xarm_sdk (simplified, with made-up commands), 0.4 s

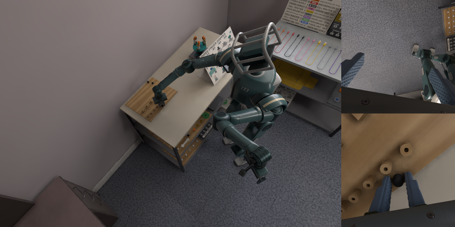R 578 -370 24, 1 1 -100, -100 0 -1, 24. L 314 474 459, 0 0 -100, 0 -100 0, 110. Base. Camera 632 667 1548, -5 -52 -85, -93 34 -15
right.set_servo_cartesian([577.6, -370.0, 24.3, -179.7, 0.5, -89.7])
right.set_gripper_position(185)
left.set_servo_cartesian([313.6, 474.4, 458.7, -180.0, 0.0, 0.0])
left.set_gripper_position(850)
base.move(0.0, 0.0, 0.0)

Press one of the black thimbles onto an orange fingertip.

right.set_servo_cartesian([576.0, -371.5, 29.7, -179.7, 0.4, -89.7])
right.set_gripper_position(75)
